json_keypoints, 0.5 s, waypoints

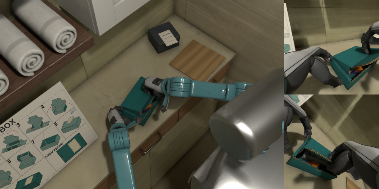R 500 -103 965, 14 -5 -99, 99 2 14, 10, tips 15 37 120, 21 60 122, 4 65 122. L 513 27 928, 3 -63 -78, -100 -5 0, 72, tips 15 -4 124, 23 -91 125, 4 -90 125. Base. Camera 30 366 2010, 40 -35 -84, -71 -71 -4
{"right": {"points": [482.3, -96.5, 1084.0, 484.8, -103.1, 963.3, 514.6, -102.6, 967.6], "thumb": [15.3, 37.3, 119.9], "index": [20.8, 59.8, 121.9], "middle": [4.0, 65.1, 121.7]}, "left": {"points": [509.8, 102.5, 1021.7, 467.4, 25.0, 928.3, 559.3, 29.7, 928.0], "thumb": [14.9, -3.5, 124.4], "index": [23.5, -90.9, 125.4], "middle": [3.8, -90.0, 125.3]}, "base": [0.0, 0.0, 0.000]}

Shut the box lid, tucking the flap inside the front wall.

{"right": {"points": [484.5, -95.9, 1082.9, 487.3, -102.5, 962.2, 516.3, -101.9, 966.4], "thumb": [15.9, 36.4, 122.5], "index": [20.7, 60.1, 123.7], "middle": [3.9, 62.1, 124.1]}, "left": {"points": [511.6, 102.2, 1021.0, 472.0, 24.9, 927.6, 558.1, 29.2, 927.4], "thumb": [14.8, -3.3, 124.4], "index": [17.5, -78.9, 125.4], "middle": [3.8, -90.2, 125.3]}, "base": [0.0, -0.1, 0.000]}
